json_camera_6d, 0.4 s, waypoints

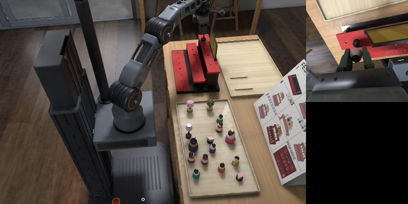R 269 -386 1438, 17 69 71, 3 71 -70, 28. Base. Camera 962, -6 -70 -72
{"arm": {"position": [0.269, -0.386, 1.438], "rotation": [0.986, -0.137, -0.098, 0.029, 0.713, -0.700], "gripper": 0.028}, "base": [0.000, 0.000, 0.000]}

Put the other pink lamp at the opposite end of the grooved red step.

{"arm": {"position": [0.268, -0.389, 1.436], "rotation": [0.986, -0.138, -0.098, 0.030, 0.712, -0.701], "gripper": 0.042}, "base": [0.000, 0.000, 0.000]}
